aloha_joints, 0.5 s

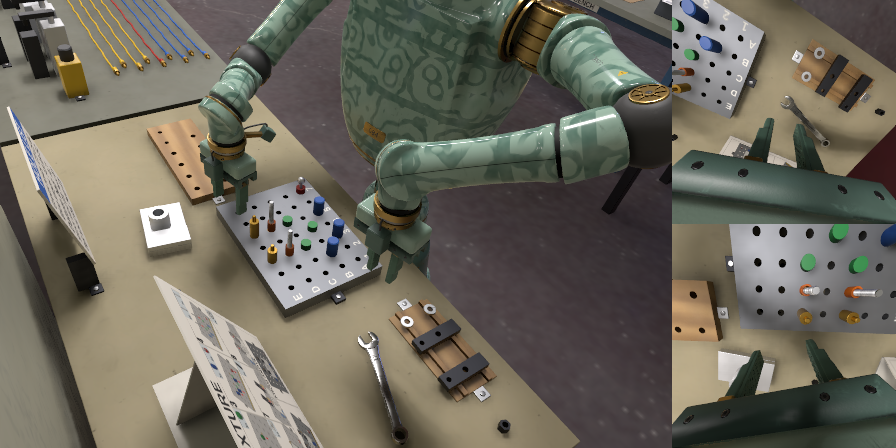R joints 41 14 -47 91 89 -137 95, 444 -99 981, 1 -1 -100, -9 100 -1, 60. L joints 107 51 -127 116 -113 75 -133, 386 255 1049, -1 1 -100, -8 100 1, 28. Torso joints 472. Base. Camera 871 563 1681, -54 -47 -69, -72 68 10
[1.868, 0.884, -2.222, 2.030, -1.979, 1.304, -2.328, 0.26, 0.716, 0.250, -0.824, 1.592, 1.561, -2.391, 1.664, 0.54, 0.472, 0.000, 0.000, 0.000]

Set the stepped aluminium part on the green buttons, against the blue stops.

[1.868, 0.885, -2.222, 2.030, -1.978, 1.304, -2.328, 0.26, 0.832, 0.295, -0.686, 1.164, 1.357, -2.088, 1.085, 0.54, 0.472, 0.000, 0.000, 0.000]
